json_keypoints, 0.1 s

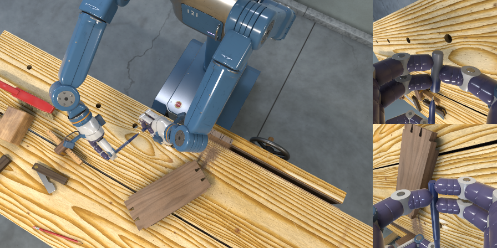R 723 -17 136, 31 62 -72, -6 -74 -67, 2, tips 0 -11 129, 12 8 131, -12 8 131. L 579 17 102, -3 -69 -72, 34 67 -66, 5, tips 0 13 129, 12 -9 130, -12 -10 130. Camera 744 257 1040, -24 -13 -96, -49 87 0
{"right": {"points": [685.3, -91.7, 221.8, 723.4, -8.6, 143.2, 721.9, -25.0, 128.3], "thumb": [0.0, -11.2, 129.4], "index": [11.5, 8.0, 130.8], "middle": [-11.5, 8.2, 130.9]}, "left": {"points": [582.6, 100.5, 188.7, 583.7, 25.8, 93.9, 575.2, 8.9, 110.4], "thumb": [0.0, 12.7, 128.7], "index": [11.5, -9.4, 130.5], "middle": [-11.5, -9.5, 130.3]}}

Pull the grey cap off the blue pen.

{"right": {"points": [689.1, -92.3, 222.6, 727.3, -10.0, 143.5, 726.1, -24.7, 130.1], "thumb": [0.0, -3.0, 124.6], "index": [11.5, 0.9, 126.9], "middle": [-11.5, 0.5, 126.4]}, "left": {"points": [579.2, 101.5, 188.9, 579.3, 25.1, 95.8, 572.5, 11.7, 109.0], "thumb": [0.0, 6.1, 124.5], "index": [11.5, -2.8, 127.1], "middle": [-11.5, -3.0, 127.0]}}
